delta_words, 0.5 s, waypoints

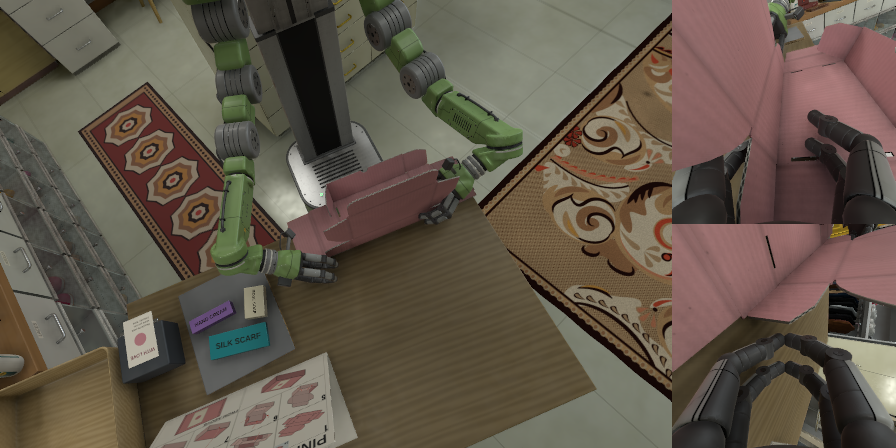R -125 857 215, 86 50 -6, 50 -87 -4, 0, tips 19 -6 146, 18 7 146, -18 7 146, -18 -6 146. L 110 853 378, -80 41 -45, -36 27 89, 52, tips 18 34 147, 18 -34 147, -18 -34 147, -18 34 146. Base. Camera 1771, -12 92 37, 99 13 0

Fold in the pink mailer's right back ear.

R right 2 down 4 away 74 ccw 9 tipleft 4t500503499i500498499m500497499r500503499 L left 2 down 24 away 2 tipright 1 close 1t500499500i500501500m500500500r500527501 B500500500
